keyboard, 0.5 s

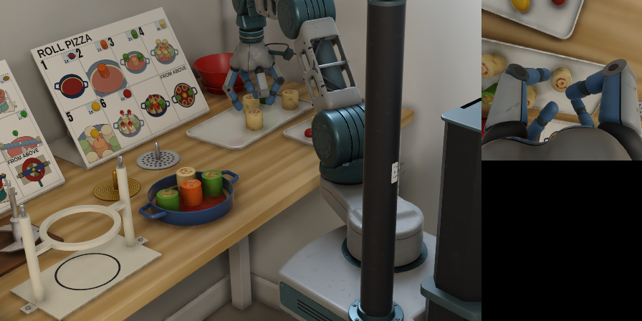R -1 737 1822, 0 100 1, -95 0 -32, 59, tips 0 -39 158, 21 0 125, 0 39 158, -21 0 125. Camera 812, -2 44 90, 100 5 0

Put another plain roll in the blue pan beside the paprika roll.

> d1 f30 x1
